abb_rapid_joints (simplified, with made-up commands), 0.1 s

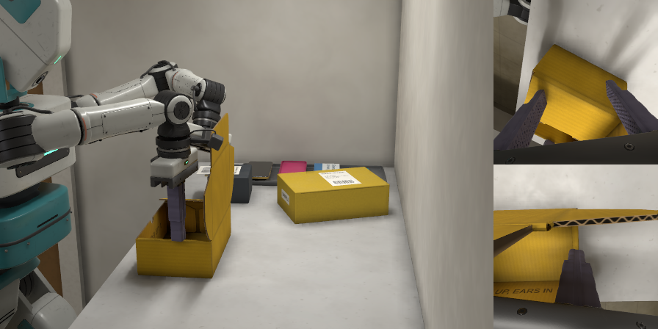R joints 112 20 -100 79 -70 92 -123, 504 -86 893, 0 0 -100, 1 -100 0, 0. L joints 116 56 -108 106 -54 66 -2, 444 145 890, 3 -52 -86, 71 61 -34, 90. Torso joints 202. Base. Camera 1047 -1264 1411, -31 91 -28, 95 32 -1
T_ROB_R: MoveAbsJ [111.8,20.2,-100.0,79.2,-69.6,91.6,-122.9], v10, fine, tool0;
T_ROB_R: g_MoveTo 0.0;
T_ROB_L: MoveAbsJ [116.3,56.0,-107.9,106.0,-54.2,66.5,-1.5], v10, fine, tool0;
T_ROB_L: g_MoveTo 89.6;
Set_torso [202.4];
Set_base [0.0,0.0,0.0];

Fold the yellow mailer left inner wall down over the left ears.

T_ROB_R: MoveAbsJ [111.1,20.2,-100.5,79.6,-69.8,90.8,-122.7], v50, fine, tool0;
T_ROB_L: MoveAbsJ [122.6,54.1,-113.1,114.9,-67.2,58.6,19.9], v400, fine, tool0;
